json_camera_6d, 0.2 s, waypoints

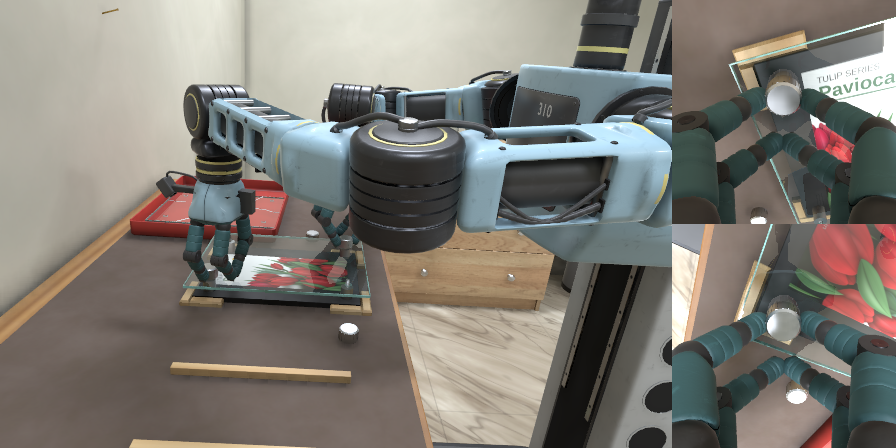R 9 18 819, -7 93 35, -90 9 -43, 19, tips 18 -18 131, 19 17 131, -19 6 127, -19 -6 127. L -163 65 663, -6 93 35, 25 -33 91, 19, tips 18 17 130, 19 -18 130, -19 -7 127, -19 5 127. Base. Camera 1118, 7 -93 -35
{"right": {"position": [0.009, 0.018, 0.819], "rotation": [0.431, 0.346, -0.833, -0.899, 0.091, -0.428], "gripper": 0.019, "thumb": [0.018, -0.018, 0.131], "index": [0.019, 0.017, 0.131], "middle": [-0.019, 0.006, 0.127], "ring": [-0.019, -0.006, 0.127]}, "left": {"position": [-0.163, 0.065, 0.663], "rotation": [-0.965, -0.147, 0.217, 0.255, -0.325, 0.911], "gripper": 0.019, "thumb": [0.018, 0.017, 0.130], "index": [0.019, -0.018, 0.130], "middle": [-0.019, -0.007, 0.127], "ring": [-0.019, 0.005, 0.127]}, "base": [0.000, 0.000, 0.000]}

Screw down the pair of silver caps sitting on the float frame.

{"right": {"position": [0.019, 0.018, 0.820], "rotation": [-0.154, 0.334, -0.930, -0.986, -0.113, 0.122], "gripper": 0.004, "thumb": [0.018, -0.006, 0.127], "index": [0.019, -0.001, 0.123], "middle": [-0.019, 0.000, 0.124], "ring": [-0.019, -0.001, 0.124]}, "left": {"position": [-0.170, 0.067, 0.654], "rotation": [-0.651, -0.311, 0.693, 0.756, -0.184, 0.628], "gripper": 0.004, "thumb": [0.018, 0.005, 0.126], "index": [0.019, 0.000, 0.123], "middle": [-0.019, -0.002, 0.125], "ring": [-0.019, 0.000, 0.124]}, "base": [0.000, 0.000, 0.000]}
